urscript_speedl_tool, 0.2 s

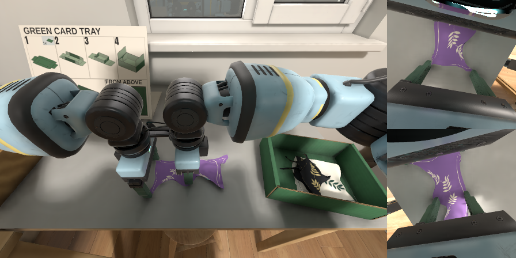R -14 356 200, 0 100 0, -3 0 100, 58. L -111 357 185, 5 100 0, 0 0 -100, 94. Base. Head 0 46. Camera 1149, 0 71 70, 100 0 0

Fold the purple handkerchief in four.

speedl(in_tool([0.000, -0.004, 0.005, 0.00, 0.00, 0.00]), a=5) # right
rq_move(108) # right
speedl(in_tool([0.003, -0.004, 0.005, 0.00, 0.00, 0.00]), a=5) # left
rq_move(36) # left
set_base([0.000, 0.000, 0.00])
set_head([0.00, 0.00])
